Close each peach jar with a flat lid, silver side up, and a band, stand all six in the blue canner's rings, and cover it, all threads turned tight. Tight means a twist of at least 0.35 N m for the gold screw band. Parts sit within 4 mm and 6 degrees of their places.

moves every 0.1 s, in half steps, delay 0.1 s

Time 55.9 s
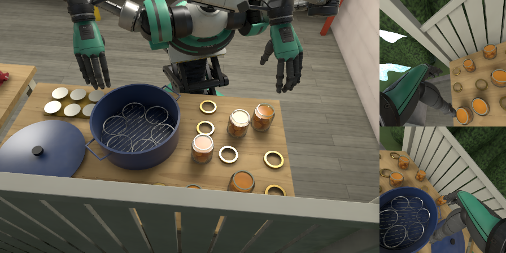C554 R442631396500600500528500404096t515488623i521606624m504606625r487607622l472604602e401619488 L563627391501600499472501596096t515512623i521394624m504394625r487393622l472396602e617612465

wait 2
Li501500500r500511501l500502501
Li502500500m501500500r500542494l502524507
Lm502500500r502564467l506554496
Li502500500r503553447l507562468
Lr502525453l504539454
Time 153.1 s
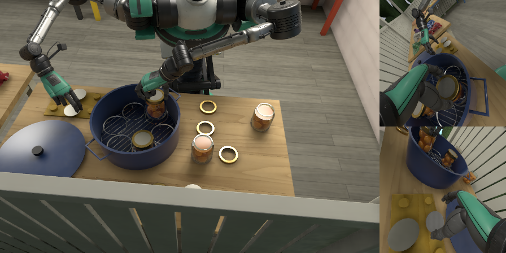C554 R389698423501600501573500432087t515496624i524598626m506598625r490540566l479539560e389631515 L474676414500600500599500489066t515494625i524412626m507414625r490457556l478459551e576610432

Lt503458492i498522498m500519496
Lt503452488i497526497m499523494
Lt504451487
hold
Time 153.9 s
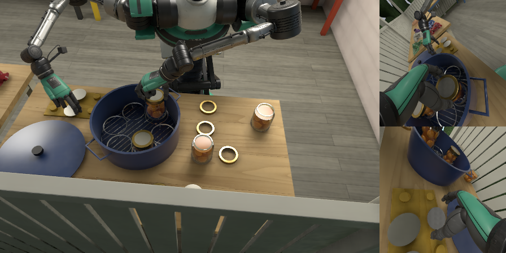C554 R388700423500600500573500432087t515496624i524598626m506598625r490540566l479539560e389631515 L474676414500600500599500489064t515493625i523412626m506415625r490457556l478459551e576610432

Lt501474497i499514499m501512498
Lt501479498i498511499m500510498
R501506501 L499496499503500500500t501480498m500509498
R500514500 L497502497507500498500t502475498i498513500m500511498
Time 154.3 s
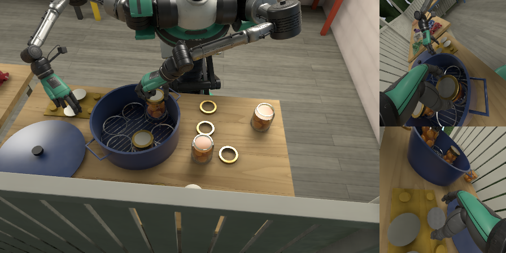C554 R388700423500600500573500432087t515496624i524598626m506598625r490540566l479539560e389631515 L474676414500600501599500489066t515494625i524412625m506415625r490457556l478459551e575610432

R499526499 L497512497508500497500t502466495i498518499m500515497
R497534497 L497520497508500497500t504453489i498525498m500522495
R499534499 L499524499t504452488i498526497
R499526499 L500524500t504451487m500523494
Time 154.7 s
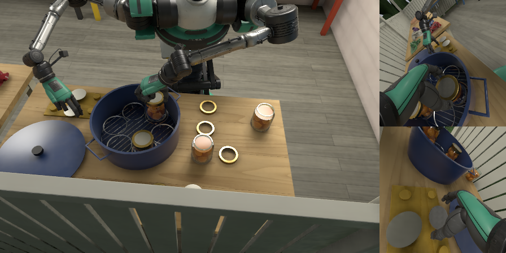C554 R387706423500600500573500432087t515496624i524598626m506598625r490540566l479539560e388633513 L473680413501600506599499489065t515493625i524412626m506415625r490457556l478459551e573614430

R501512499 L501520501
L501516501t504454488i498525497m500522495
L501510501t503458491i498522498m500520496
L501504501t503464494i498519499m500517497
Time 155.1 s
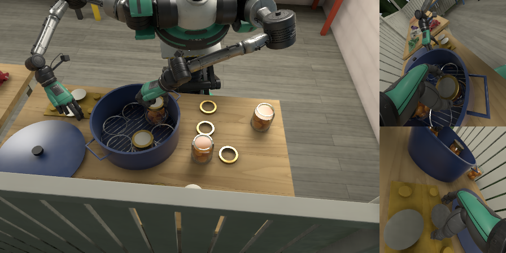C554 R388708422500600500573500432087t515496624i524598626m506598625r490540566l479539560e388633513 L473685413501600506599499489064t515493625i524412626m506415625r490457556l478459551e573617430

Lt502471496i498515499m500513497
Lt502476497i498513499m500511498
R499500501 Lt502478498i498512499m500510498
Lt502477497i498513499m500511498
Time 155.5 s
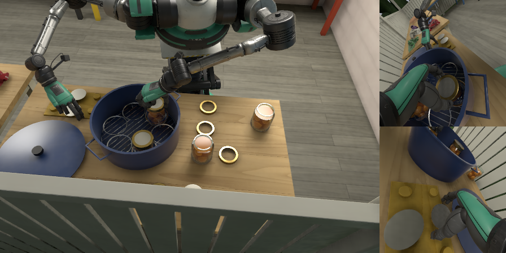C554 R387708422500600500573500432087t515496624i524598626m506598625r490540566l479539560e388633513 L473686413501600506599499489065t515494625i524412625m506414625r490457556l478459551e573617430

Rt500502500i500499500m500498500 L499502501t502474497i499514499m500512498
Rt500508500i500493500m500492500 Lt501489500i500506500m500505499e497490503
Rt500512500i500489500m500487500 L501500501t499500500i500499500m500499500
Rt500512500i500489500m500488500 Lt500501500i500498500m500498500
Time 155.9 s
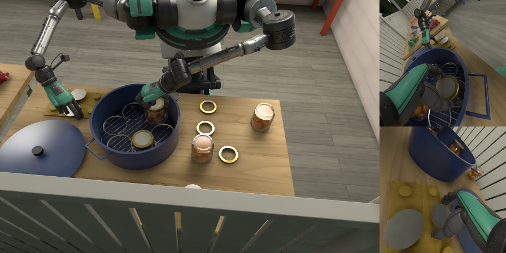C554 R387709423500600500573500432073t515503624i524591626m506591625r490540566l479539560e388633513 L473686413501600506599500489067t515495624i524412625m506414625r490457556l478459551e573616430

Rt500505500i500496500m500495500 Lt500501500i500498500m500498500
Rt500504500i500496500m500497500 Lt500501500i500498500m500498500
Rt500501500i500500499m500499500r500500499 Lt500504500i500496500m500496500
Rt499500500i500500499 Lt500508500i500492501m500492501r500503503l500501501
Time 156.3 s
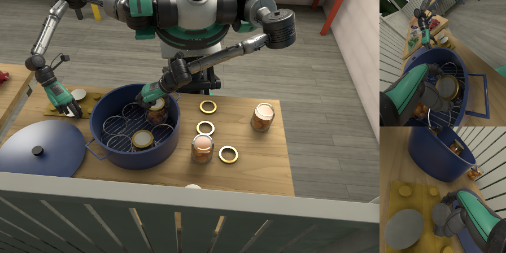C554 R387709422500600500573500432060t515509624i524585625m506584625r490540566l479539560e388633513 L473686413501600506599499489072t515497624i524408625m506411625r490457556l478459551e573616430

Rt500501500i500499500m500499500 Lt500506500i500494500r500502506l501502505
Lt500503500i500499500m500496500r500501505l501501504
L500498500t500499500r500500503l501501503
R500496500i500499500 L500488500r500500502l501501505
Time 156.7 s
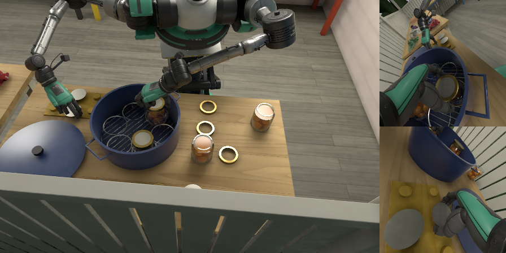C554 R387709422500600500573500432059t515510624i524584625m506583625r490540566l479539559e388633513 L473686413501600506599499489084t515503624i524404626m506405625r490459561l478460555e573616430

R500492500i500499500 L501472501r500500502
R504474501 L513456504500498500500r500500502
R508456500500498500500e505498513 L530446506500494500500r500500502
R521430501500494500500 L560448506500488500500r500500502
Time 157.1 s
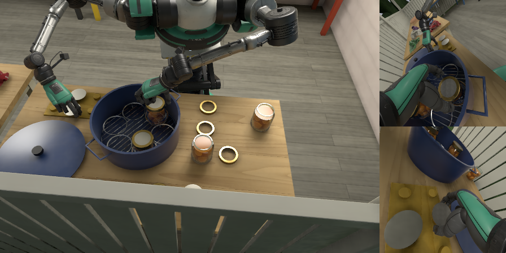C554 R388704422500600500574500432059t515510624i524584625m506583625r490540566l479539559e388632514 L476679414501600506600499491082t515502624i524404626m506405625r490459564l479461559e576612432

R534408499500488500500 L587458510499484499500r500500502
R554398498500484500500 L612478515499480499500e605466552
R571396495500480500500 L627490517500478500500e613474564
R588412494500478500500 L635498520500476500500e619486578
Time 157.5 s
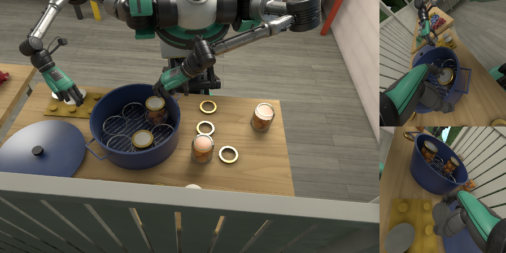C554 R398684422500600500580500440059t515510624i524584625m506583625r490540566l479539559e390630516 L497673417500600505600499504082t515502624i524404626m506405625r490459566l479461560e597605442

R600432492501476499500 L636500518499476499500e615496588
R614460492501476499500 L636502518499476499500e609512597
R626480492500474500500 L636500518500476497500e603522607
R633494490500476500500 L636504518501476499500e597548613
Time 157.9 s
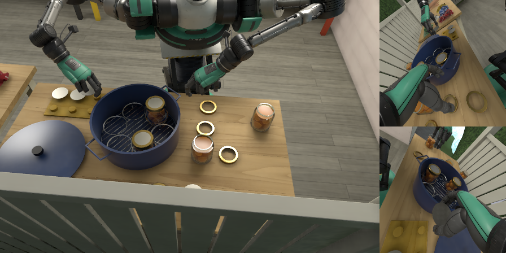C554 R421675420499600500589501455059t515510624i524584625m506583625r490540566l479539559e388630511 L524673420499600504598500522082t515502624i524404626m506405625r490459566l479461560e620607461

R635498490500476497500 L636502518500476497500e590572620
R637500491500476497500 L636504518500476497500e576588626
R637500491500476500500 L638504519500476497500e557596630
R635500490500476500500 L639506518500476497500e535594629
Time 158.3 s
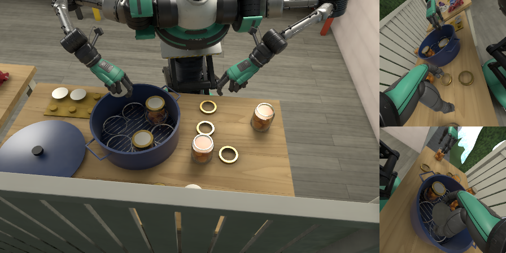C554 R449674419499600500596501471059t515510624i524584625m506583625r490540566l479539559e383630495 L552674424498600503592501538082t515502624i524404626m506405625r490459566l479461560e636624487

R637500488499476499500 L639504518500476497500
R637500488499476499500 L636502518500476497500
R637500491500476497500 L639504518500476497500
R637498488500476497500 L639504518500476497500e480564586
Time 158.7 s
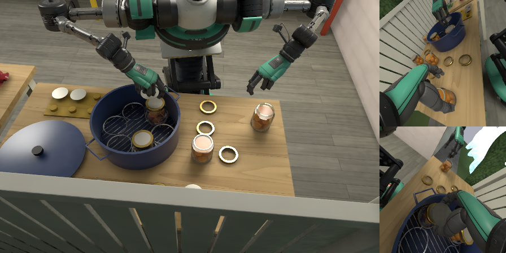C554 R477675417499600500599501488059t515510624i524584625m506583625r490540566l479539559e384636465 L579674428498600501584501554082t515502624i524404626m506405625r490459566l479461560e637641512

R637498488499476499500e567530344 L639504518500476497500e477556569
R637500488499478499500 L639502518500476497500e478544553
R637500488499478499500 L639504518500476497500e480530542
R638500490500476500500 L638506519500476497500e483524530
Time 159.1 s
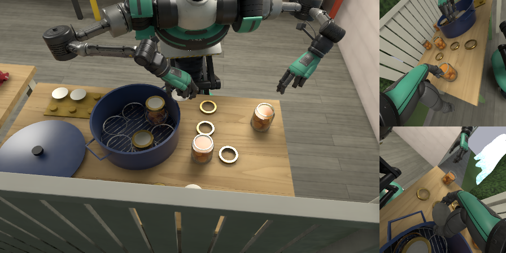C554 R505675415500600501600500505059t515510624i524584625m506583625r490540566l479539559e401641434 L607675431498600500574501567082t515502624i524404626m506405625r490459566l479461560e632651524

R637500488499476499500 L638506519500476497500e487516523
R635504490499476499500 L625510518501478499500e492508514
R635504490499476499500 L608512516503480497500e496504507
R637504488499476499500 L578512510501486496500e499502501
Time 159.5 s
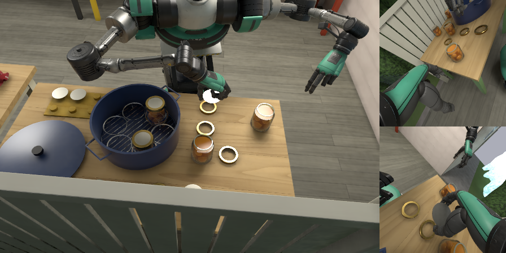C554 R533675414500600501597500523059t515510624i524584625m506583625r490540566l479539559e428642416 L632677435499600500562501578082t515502624i524404626m506405625r490459566l479461560e630654528

R635504487499476499500 L551510507500492497500
R635506487499476499500 L524506503
R634506486499478499500 L510500501
R623508489499480499500
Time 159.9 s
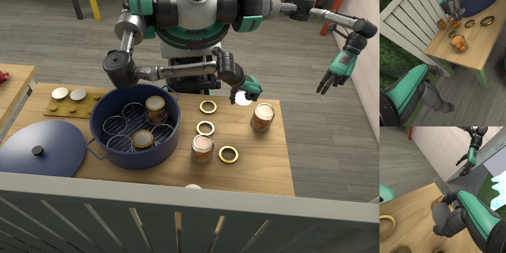C554 R561676412499600501592500539059t515510624i524584625m506583625r490540566l479539559e458643411 L639678436500600500560500580082t515502624i524404626m506405625r490459566l479461560e630654528

R606508489499482499500e617492516
R576508492499486499500e584482516 L499500501500498500500
R546506491497492497500e550476511
R521504492497496497500e521484506
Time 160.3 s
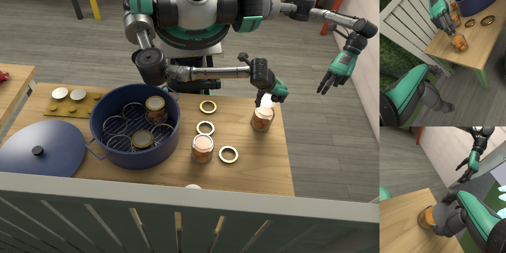C554 R578677411499600501588500548059t515510624i524584625m506583625r490540566l479539559e477640414 L639679436500600500559500581082t515502624i524404626m506405625r490459566l479461560e630654528

hold
R500500497
hold
R500498497500500500500
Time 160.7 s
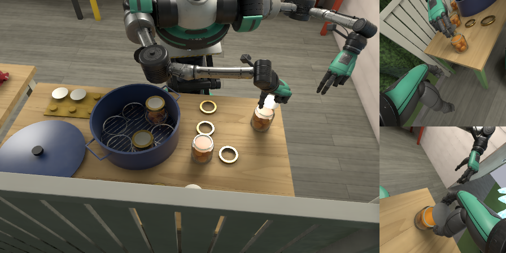C554 R579677411500600500587500549059t515510624i524584625m506583625r490540566l479539559e478639414 L639679436500600500559500581082t515502624i524404626m506405625r490459566l479461560e630654528

L500498500
hold
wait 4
R499500499
hold
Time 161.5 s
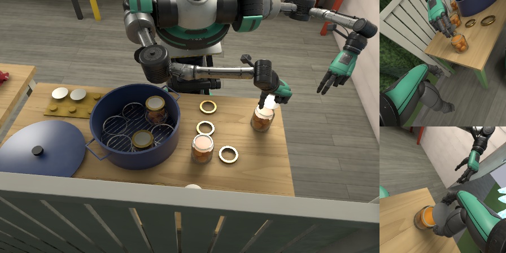C554 R579677410500600500587500549059t515510624i524584625m506583625r490540566l479539559e478639414 L639678436500600500559500581082t515502624i524404626m506405625r490459566l479461560e630654528

hold
hold
R499512504e497496497
R499526507e493494496
R497540509e491504497
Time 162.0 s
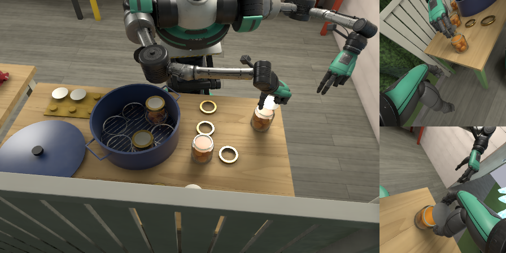C554 R579680411500600500587500549059t515510624i524584625m506583625r490540566l479539559e477638414 L639679436500600500559500581082t515502624i524404626m506405625r490459566l479461560e630654528

R497546509e493516499
R497540509
R499530504
R500518500
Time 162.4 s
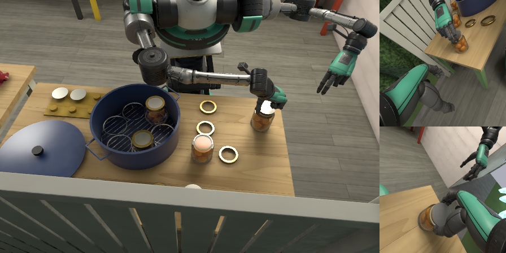C554 R578687412501600500587500549059t515510624i524584625m506583625r490540566l479539559e476641414 L639678436500600500559500581082t515502624i524404626m506405625r490459566l479461560e630654528

R499516499
R499514499
Rm500499500
Rl500500499
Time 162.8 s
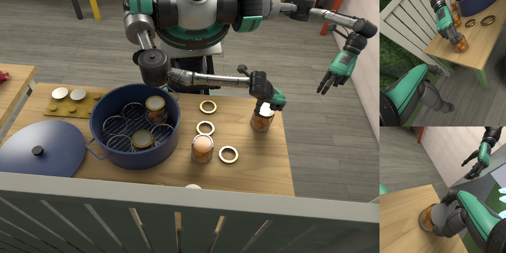C554 R578689412500600500587500549062t515508624i524585625m506585625r490540566l479539559e476642414 L639679436500600500559500581082t515502624i524404626m506405625r490459566l479461560e630654528

Rr500501499
Rt500502500i500499500
Rt500501500m500499500r501500500
Rt500499500i500501500m500501500r500499501l500500501
Rt500498500
Rt500497500i500502500m500502500
Rt500497500i500503500m500503500
Rt500494500i500506500m500506500
